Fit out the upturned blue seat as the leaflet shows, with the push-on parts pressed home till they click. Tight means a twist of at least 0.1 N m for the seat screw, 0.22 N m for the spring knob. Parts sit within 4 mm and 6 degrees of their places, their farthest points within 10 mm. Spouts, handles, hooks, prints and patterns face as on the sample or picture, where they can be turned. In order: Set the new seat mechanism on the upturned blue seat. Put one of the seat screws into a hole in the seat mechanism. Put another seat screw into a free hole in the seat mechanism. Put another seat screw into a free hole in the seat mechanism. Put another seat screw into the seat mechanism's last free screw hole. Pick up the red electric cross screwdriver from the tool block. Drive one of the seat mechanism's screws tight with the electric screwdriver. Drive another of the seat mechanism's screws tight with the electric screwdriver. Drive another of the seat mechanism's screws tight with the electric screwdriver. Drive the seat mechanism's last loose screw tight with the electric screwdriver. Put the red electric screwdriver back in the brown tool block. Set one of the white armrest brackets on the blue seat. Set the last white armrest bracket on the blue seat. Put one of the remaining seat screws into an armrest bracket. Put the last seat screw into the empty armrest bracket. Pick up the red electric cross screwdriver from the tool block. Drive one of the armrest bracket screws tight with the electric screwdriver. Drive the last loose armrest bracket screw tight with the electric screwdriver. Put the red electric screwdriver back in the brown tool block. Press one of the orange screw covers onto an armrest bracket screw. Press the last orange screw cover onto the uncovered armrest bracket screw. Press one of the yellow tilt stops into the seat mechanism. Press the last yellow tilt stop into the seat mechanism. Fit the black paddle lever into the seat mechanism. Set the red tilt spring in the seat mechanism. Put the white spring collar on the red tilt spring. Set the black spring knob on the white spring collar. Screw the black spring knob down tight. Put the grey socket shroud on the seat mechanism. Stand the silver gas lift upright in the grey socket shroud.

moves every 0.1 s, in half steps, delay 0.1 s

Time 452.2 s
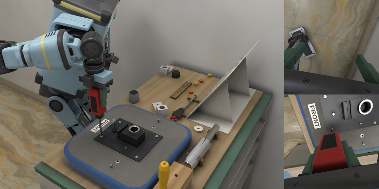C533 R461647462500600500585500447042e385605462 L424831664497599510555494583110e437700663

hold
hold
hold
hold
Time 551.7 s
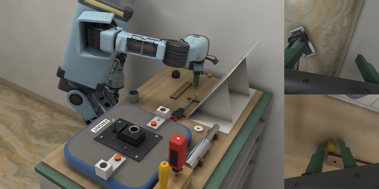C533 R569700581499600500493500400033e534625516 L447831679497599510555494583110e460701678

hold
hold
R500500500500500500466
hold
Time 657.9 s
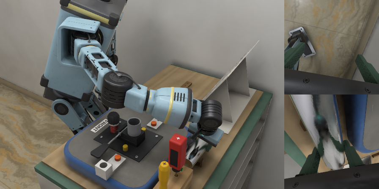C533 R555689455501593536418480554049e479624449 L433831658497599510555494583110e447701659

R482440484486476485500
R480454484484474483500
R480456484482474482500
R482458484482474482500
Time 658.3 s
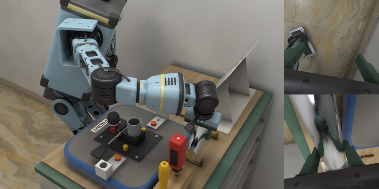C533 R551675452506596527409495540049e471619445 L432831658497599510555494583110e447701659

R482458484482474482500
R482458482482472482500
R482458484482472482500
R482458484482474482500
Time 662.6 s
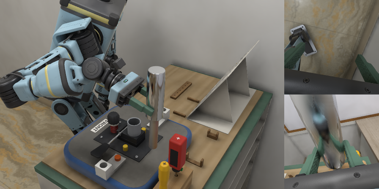C533 R511622418583531453450500413049e393629456 L432831658497599510555494583110e447701660

B489517500
B485523500
B482527500
B480530500
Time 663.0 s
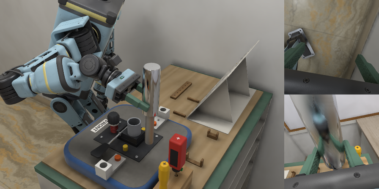C533 R507622426583531453450500413049e388629466 L428831667497599510555493583110e441701670

B479533500
B478535500
B477536500
B476536500
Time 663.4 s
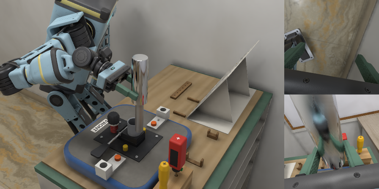C533 R498622442583531453450500413049e379629481 L419831682497599510555494583110e433701685

B477535500
B478533500
B480530500
B483526501
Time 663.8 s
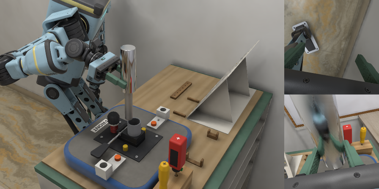C533 R489622458583531453450500413049e371629496 L410831697497599510555494583110e424701700

R500496500 B486522501
B489517500
B493511500
B497505500
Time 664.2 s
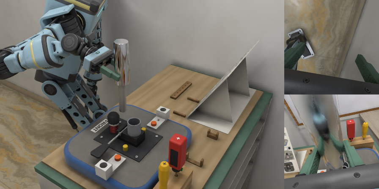C533 R485622466583531453451500413049e367629503 L406831706497599510555494583110e420701707

hold
hold
hold
hold
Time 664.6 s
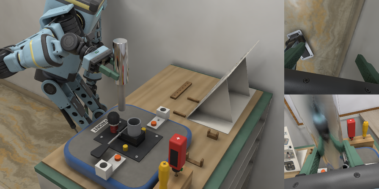C533 R484622467583531453451500413049e366629505 L405831707497599510555494583110e420701709

R512498489
R527500473499500498500
R542504456
R547504454499500498500
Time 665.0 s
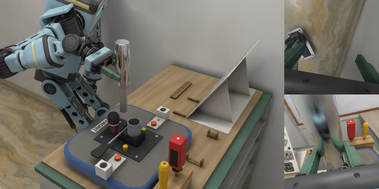C533 R487622464583531453451500413049e369629503 L405831707497599510555494583110e420701709

R536510465
R518518482
R504528495499500498500
R498536499
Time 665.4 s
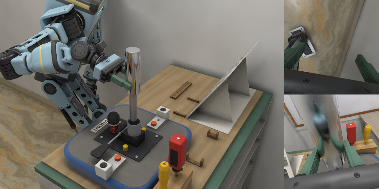C533 R495626457583530453451500413049e376627499 L405831707497599510555494583110e420701709

R498536501
R499528502
R499522502
R499516502
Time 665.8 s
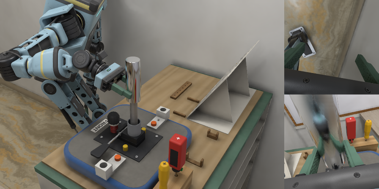C533 R495634456583529453451500413049e375629499 L405831707497599510555494583110e420701709

hold
hold
R499496504
hold
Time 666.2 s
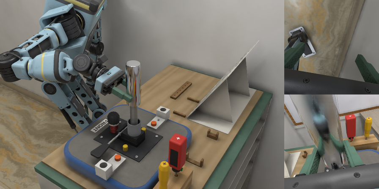C533 R495636456583529453451500413049e374630500 L405831707497599510555494583110e420701709

R499498504
R499512502
R499526502
R499532502
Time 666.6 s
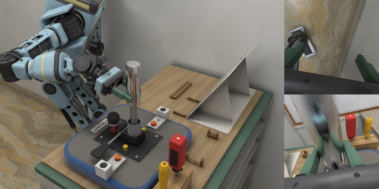C533 R495639456583529453451500413049e374631500 L405831707497599510555494583110e420701709

R499530502
R499524502
R498518501
R498516501
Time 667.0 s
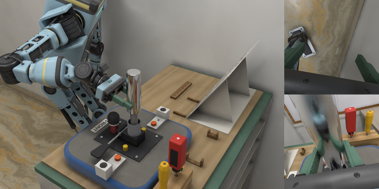C533 R495645456583529453451500413049e374633500 L405831707497599510555494583110e420701709

R499524502
R500530500
R500536500
R501538498
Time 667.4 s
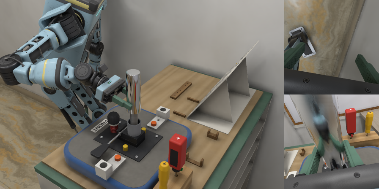C533 R495645457584526452451499413049e374635501 L405831707497599510555494583110e419701708

hold
hold
hold
R499520504
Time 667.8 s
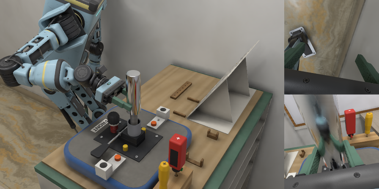C533 R495645456584524452450500413049e374636501 L405831707497599510555494583110e419701708

R499508504
R499502504
R499502504505498506527
R499500504
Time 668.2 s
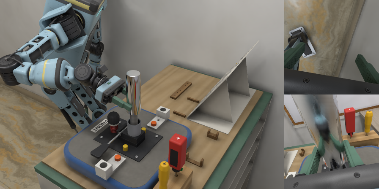C533 R495645456583527452450500413049e374634501 L405831707497599510555494583110e420701709

hold
hold
R498502501499500502500
R483496509e485508510
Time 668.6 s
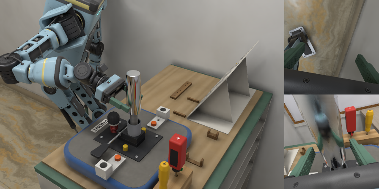C533 R495645456583529453451500413076e374633501 L405831707497599510555494583110e420701709

R465490519
R447484530
R439478536
R447480532
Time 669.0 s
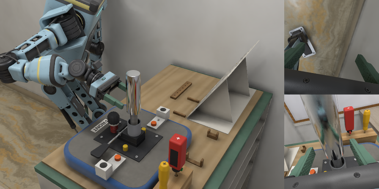C533 R486642461583529453451500413076e364633507 L405831707497599510555493583110e420701709

R462486522
R480494511
hold
hold
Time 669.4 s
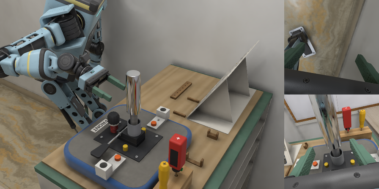C533 R479640465583529453451500413076e359632511 L405831707497599510555494583110e420701709

hold
hold
hold
R502502499
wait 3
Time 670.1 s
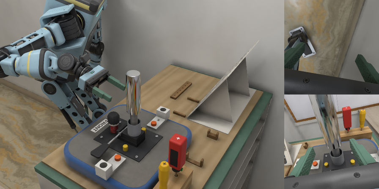C533 R479640465583529453451500413076e359632511 L405831707497599510555494583110e420701709

hold
hold
hold
hold
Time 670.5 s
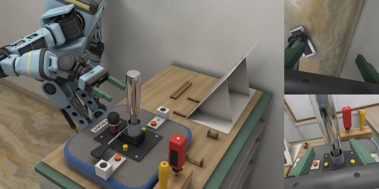C533 R479640465583529453451500413076e359632511 L405831707497599510555494583110e420701709

hold
hold
hold
hold
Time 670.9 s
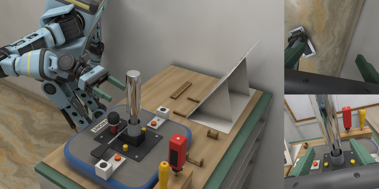C533 R479640465583529453451500413076e359632511 L405831707497599510555494583110e420701709

done
